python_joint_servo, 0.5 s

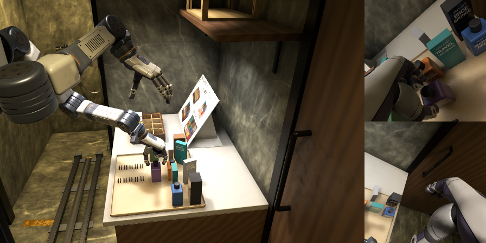R joints 92 4 -79 84 -126 93 -104, 587 91 446, 0 0 -100, 100 0 0, 96, tips 15 -12 123, 21 106 124, 4 106 125, -13 107 122, -28 104 102. L joints 19 25 -32 91 6 -70 47, 573 223 91, -3 -1 -100, -97 -25 3, 33, tips 15 -14 124, 15 -79 125, 6 -43 75, -10 -40 66, -21 -39 60. Torso joints 907. Base. Camera 743 -685 772, -6 88 -47, 100 8 1
right.servo_j([1.598, 0.074, -1.381, 1.473, -2.199, 1.625, -1.821])
right.gripper.move(0.096)
right.move_thumb(0.015, -0.012, 0.123)
right.move_index(0.021, 0.106, 0.124)
right.move_middle(0.004, 0.106, 0.125)
right.move_ring(-0.013, 0.107, 0.122)
right.move_little(-0.028, 0.104, 0.102)
left.servo_j([0.336, 0.440, -0.555, 1.594, 0.102, -1.221, 0.824])
left.gripper.move(0.033)
left.move_thumb(0.015, -0.014, 0.124)
left.move_index(0.015, -0.079, 0.125)
left.move_middle(0.006, -0.043, 0.075)
left.move_ring(-0.010, -0.040, 0.066)
left.move_little(-0.021, -0.039, 0.060)
torso.move(0.907)
base.move(0.000, 0.000, 0.000)

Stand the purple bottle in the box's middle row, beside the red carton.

left.servo_j([0.329, 0.426, -0.559, 1.557, 0.083, -1.189, 0.835])
left.move_thumb(0.015, -0.013, 0.124)
left.move_index(0.016, -0.079, 0.125)
left.move_ring(-0.010, -0.041, 0.066)
